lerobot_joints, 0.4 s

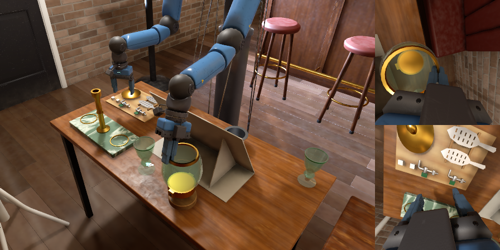R joints -1 6 88 0 -94 150, 478 -208 870, 0 -1 -100, -52 85 0, 74. L joints 10 34 56 -7 -61 65, 727 348 950, 46 18 -87, 86 -34 38, 6. Torso joints 801. Base. Camera 1164 813 1551, -60 -53 -59, -67 74 2
{"right_j1.pos": -1.2, "right_j2.pos": 6.3, "right_j3.pos": 87.8, "right_j4.pos": -0.2, "right_j5.pos": -94.3, "right_j6.pos": 149.7, "right_grip.pos": 78, "left_j1.pos": 9.5, "left_j2.pos": 33.7, "left_j3.pos": 56.1, "left_j4.pos": -6.7, "left_j5.pos": -60.8, "left_j6.pos": 64.6, "left_grip.pos": 6, "t1.pos": 800.9, "forward.pos": 0.0, "left.pos": 0.0, "turn_left.pos": 0.0}

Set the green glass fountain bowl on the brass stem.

{"right_j1.pos": -1.0, "right_j2.pos": -3.7, "right_j3.pos": 98.9, "right_j4.pos": 0.1, "right_j5.pos": -95.2, "right_j6.pos": 150.0, "right_grip.pos": 78, "left_j1.pos": 6.5, "left_j2.pos": 30.4, "left_j3.pos": 73.5, "left_j4.pos": -2.1, "left_j5.pos": -74.2, "left_j6.pos": 54.4, "left_grip.pos": 0, "t1.pos": 801.2, "forward.pos": -0.1, "left.pos": 0.2, "turn_left.pos": 0.0}
